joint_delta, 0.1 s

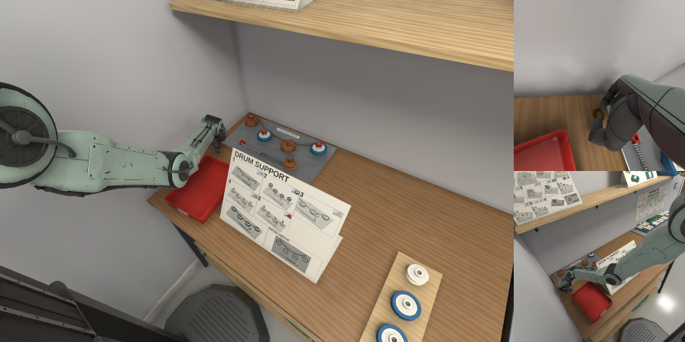R joints -28 29 48 18 -44 -30, 637 368 19, 0 -1 -100, 66 75 -1, 12, tips 23 34 129, 24 76 131, 8 54 79, -13 51 70. Torso joints 821. Base. Camera 123 -403 855, 45 47 -76, 62 -77 -10

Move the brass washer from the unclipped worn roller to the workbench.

R501515443520541477488t500503499i500495498m500500500r500500500 B500500500
